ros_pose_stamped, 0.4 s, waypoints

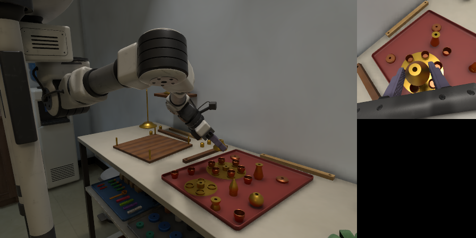R 695 -188 108, 58 -41 -71, -57 -82 0, 51. Base. Camera 73 -690 387, 63 75 -22, 77 -64 -1
pose: {position: {x: 0.6950, y: -0.1876, z: 0.1078}, orientation: {x: 0.881, y: -0.278, z: 0.366, w: 0.115}}
gripper: {position: 0.0509}
base: {forward: 0.0000, left: 0.0000, turn_left: 0.000}

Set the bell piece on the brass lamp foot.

pose: {position: {x: 0.6949, y: -0.1873, z: 0.1083}, orientation: {x: 0.881, y: -0.278, z: 0.366, w: 0.115}}
gripper: {position: 0.0386}
base: {forward: 0.0049, left: 0.0750, turn_left: -0.001}
